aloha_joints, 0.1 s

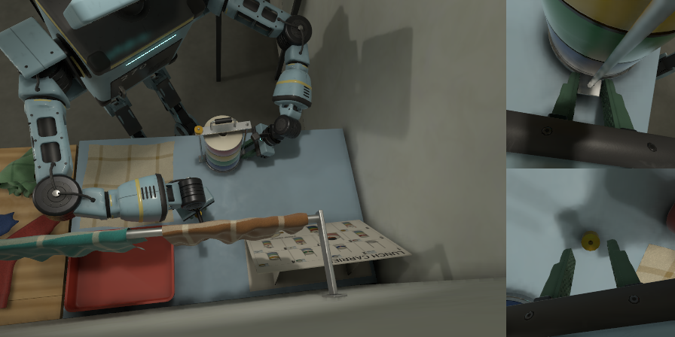R joints 110 34 -102 93 -96 74 -111, 525 -167 47, 1 1 -100, -14 -99 -1, 40. L joints 100 37 -99 85 121 -63 -89, 462 108 20, -35 -54 -77, -84 55 0, 28. Torso joints 405. Base. Camera 762 -284 1106, -20 32 -93, 69 72 10
[1.747, 0.637, -1.731, 1.482, 2.108, -1.104, -1.561, 0.25, 1.925, 0.593, -1.775, 1.631, -1.684, 1.297, -1.934, 0.37, 0.405, 0.000, 0.000, 0.000]

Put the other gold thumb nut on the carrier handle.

[1.747, 0.636, -1.731, 1.480, 2.109, -1.107, -1.562, 0.01, 1.922, 0.592, -1.776, 1.630, -1.687, 1.294, -1.932, 0.37, 0.405, 0.000, 0.000, 0.000]
